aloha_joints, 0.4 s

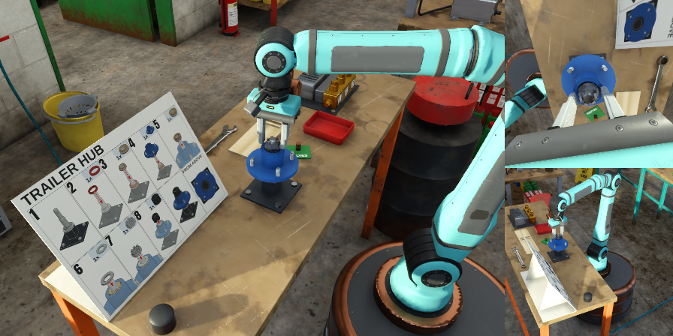R joints -46 -13 105 0 87 105, 385 332 1027, 0 0 -100, 87 50 0, 44. Base. Camera -230 868 1644, 60 -46 -65, -61 -79 -1
[-0.796, -0.223, 1.836, 0.005, 1.526, 1.841, 0.40, 0.000, 0.000, 0.000]

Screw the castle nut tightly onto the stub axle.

[-0.799, -0.222, 1.836, -0.001, 1.526, 0.758, 0.40, 0.000, 0.000, 0.000]
